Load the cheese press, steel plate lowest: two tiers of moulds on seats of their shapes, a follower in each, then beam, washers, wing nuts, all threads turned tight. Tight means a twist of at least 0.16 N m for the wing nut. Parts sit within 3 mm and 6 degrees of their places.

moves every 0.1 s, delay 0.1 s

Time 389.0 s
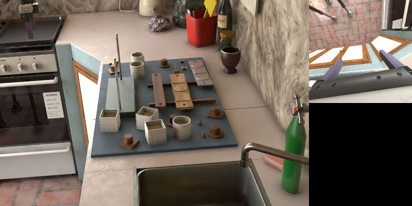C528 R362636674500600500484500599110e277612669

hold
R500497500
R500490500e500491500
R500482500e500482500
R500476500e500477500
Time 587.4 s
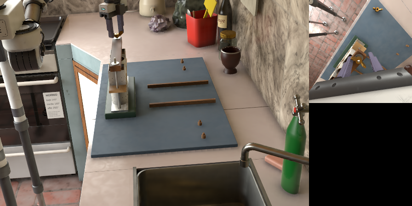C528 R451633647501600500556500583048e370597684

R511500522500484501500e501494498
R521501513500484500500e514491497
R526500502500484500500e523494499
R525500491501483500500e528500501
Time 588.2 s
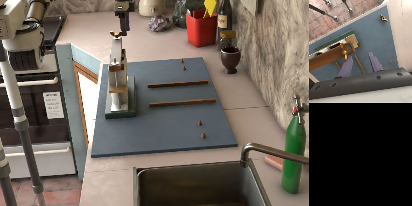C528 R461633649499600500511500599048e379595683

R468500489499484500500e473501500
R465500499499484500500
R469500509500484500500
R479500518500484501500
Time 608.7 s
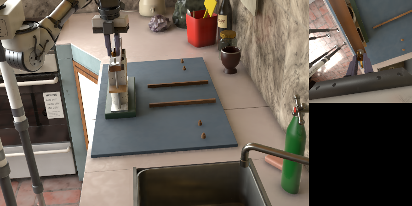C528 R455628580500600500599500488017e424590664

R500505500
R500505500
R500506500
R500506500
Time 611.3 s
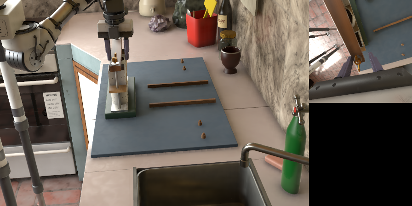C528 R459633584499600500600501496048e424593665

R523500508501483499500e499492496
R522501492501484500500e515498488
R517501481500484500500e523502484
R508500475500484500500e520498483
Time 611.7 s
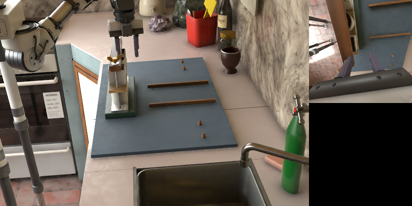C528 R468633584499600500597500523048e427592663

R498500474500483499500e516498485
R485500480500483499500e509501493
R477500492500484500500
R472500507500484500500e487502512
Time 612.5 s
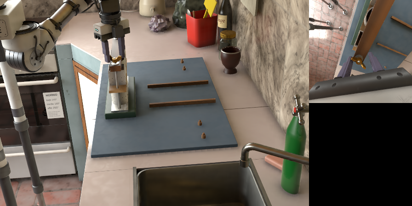C528 R455633585500600499577500564048e424595667

R512500522501484500500
R522501510501483501500
R526501498500483500500
R523500486500484500500
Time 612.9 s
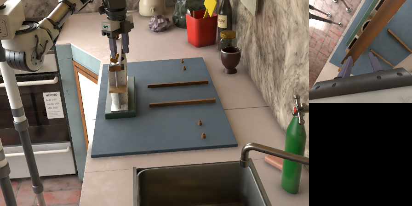C528 R461633592499600500558500581048e418595671

R515500479500484500500e519492483
R502500476500484500500e519499487
R489501479500484499500e515506492
R476500486500484499500e504505500
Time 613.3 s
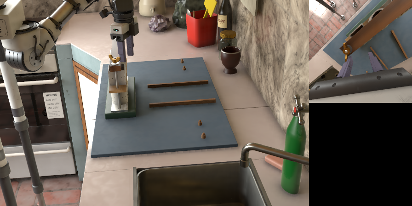C528 R465633583499600500537500593048e425592664

R467500495500483500500
R465500505500483500500
R470500515500484500500
R482500522499484500500
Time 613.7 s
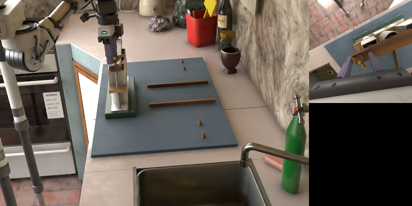C528 R452633583500600501513499599048e422592666

R495500524499484501500
R509500522500484501500
R521500516501484501500
R527501506500483500500e509500495
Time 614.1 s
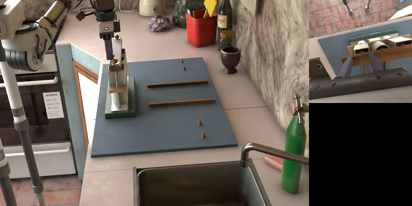C528 R452633592500600500489500599048e412592673

R526501495500483500500e518501491
R518500484500484500500e521497487
R505500476500484499500e521498486
R491500473500484499500e517498488
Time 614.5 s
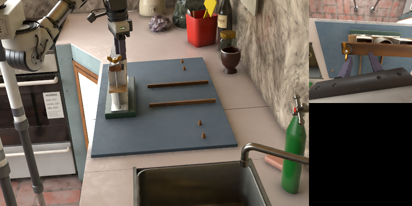C528 R460633589499600500465500594048e418592669

R480500475500484500500e514502491
R471500482500484500500e507502496
R467500491500484500500e501506503
R471500503500483500500e495509509
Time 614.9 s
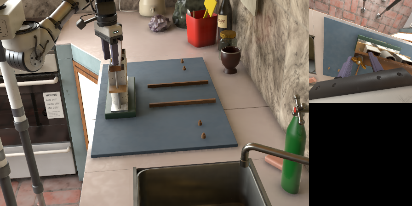C528 R451633580500600500444500583048e424592665

R480500514500483500500
R493500523500484501500
R504500526500484501500
R515500522500484500500
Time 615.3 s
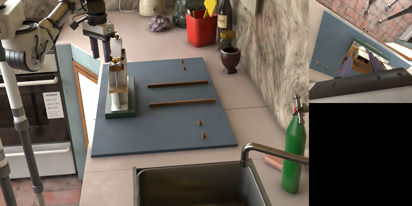C528 R445633588500600500423500564048e416595672

R523501513500483500500
R524501500500483500500
R520500487500484500500
R509500475500484499500e522493483
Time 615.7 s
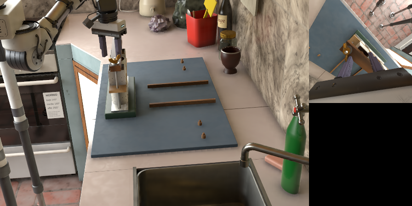C528 R453634589500600500411500546048e415593672

R501500472500486499500e523496483
R502500481500492500500e515496487
R505500491
R504500498
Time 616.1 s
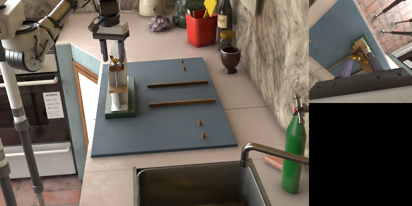C528 R455634580500600500405500530048e422590665

R502500500
hold
R500500500500500500462
hold
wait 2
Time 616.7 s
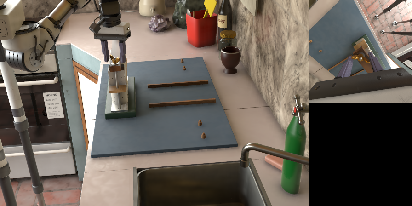C528 R456634580500600500405500531047e423590664

hold
hold
hold
hold
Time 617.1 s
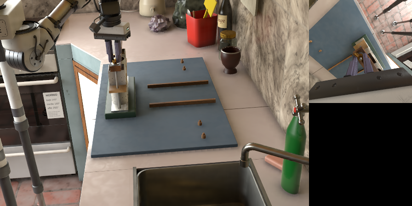C528 R456634580500600500405500530016e423590664

R500500500500500500493
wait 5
R500500500500507500500
R500500500500516500500
R500500499500525500500
R500500499500532500500
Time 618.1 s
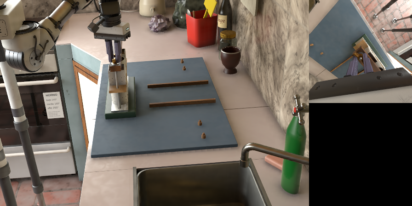C528 R456634580500600500409500541016e425592664

R500500499500539500500
R500500499500545500500e515521499
R500500499500548500500e507510500
R500500499500549500500e501501500
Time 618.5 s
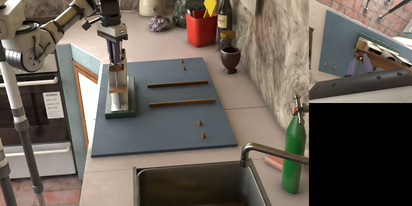C528 R456634580500600500444500583016e431601664

R500500499500549500500e499498500
R500500499500548500500e499499500
R499500499500548500500e499499500
R499500499500548500500e502503500
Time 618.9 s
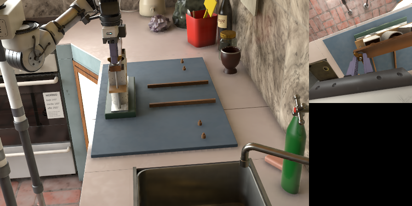C528 R456634580500600500513500599016e431601664

R499500499500549500500e500499500
R499500500500548500500e502503500
R499500500500543500500e500500500
R500500500500537501500e501501500
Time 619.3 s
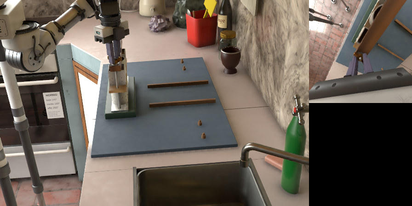C528 R456634580500600500575500566016e432602664

R500500500500529500500e497495500
R500500500500523500500e497495500
R500500500500520500500
R500500500500519500500e504506499
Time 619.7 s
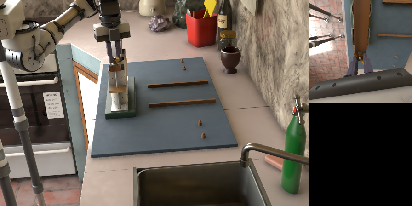C528 R456634580500600500597500526016e431601664

R500500500500519500500e498497500
R500501500500519500500e496495501
R500501500500519500500
R500500500500520500500e505507499
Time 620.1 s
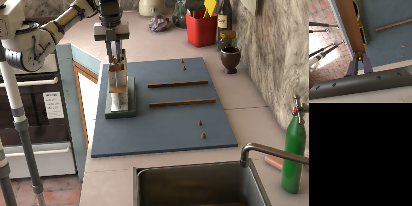C528 R456634580500600500600500494016e431602664

R500500500500520500500e498497500
R500500500500519500500e496494500
R500500500500519500500
R500500500500519500500e501501500
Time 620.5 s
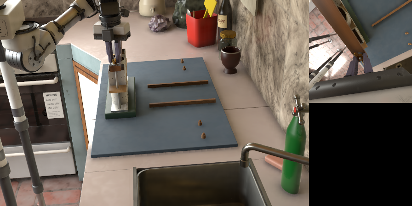C528 R455634580500600500595500469016e431601664

R500500500500515500500e497494500
R500500500500510500500e495493501
R500500500500496500500e502504500
hold
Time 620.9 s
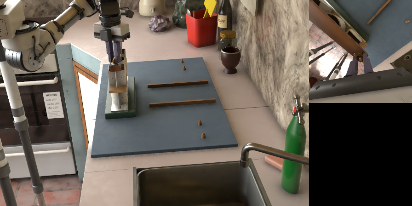C528 R455634580500600500587500450016e430600664

hold
hold
hold
R500500500500499500511
hold
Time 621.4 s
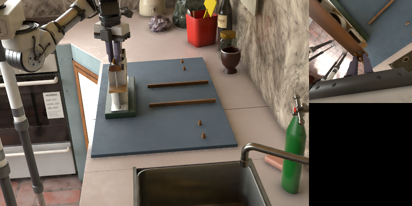C528 R455634580500600500589500455016e431602664

hold
hold
R500496500
R500488500
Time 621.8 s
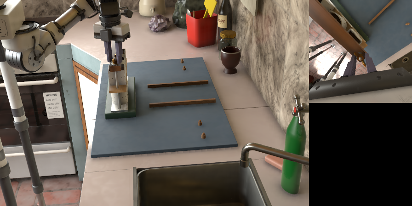C528 R455634580500600500590500456027e431601664

R499478498
R498468493
R495468484500500500533e504477483
R490475472e507474477
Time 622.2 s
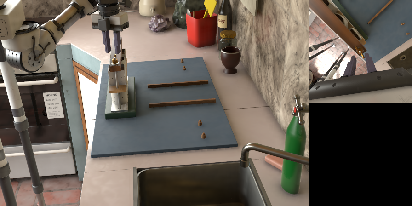C528 R455623578500600500590500456027e432597661

R488483467e510477474
R490488469e509482476
R493492477e506487482
R495495485
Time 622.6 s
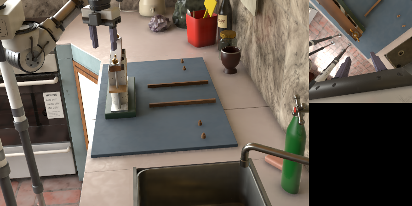C528 R449615564500600500590500456060e435586649

R496497491
hold
hold
hold
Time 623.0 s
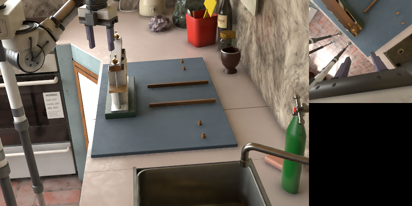C528 R448615562500600500590500456060e436585648

hold
hold
hold
hold
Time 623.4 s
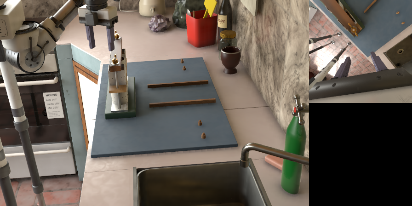C528 R448615562500600500590500456060e436585648

hold
hold
hold
hold
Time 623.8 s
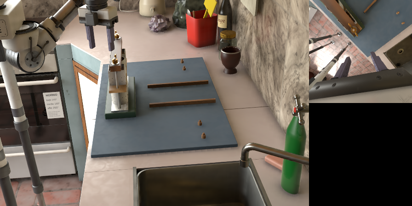C528 R448615562500600500590500456060e436585648

done
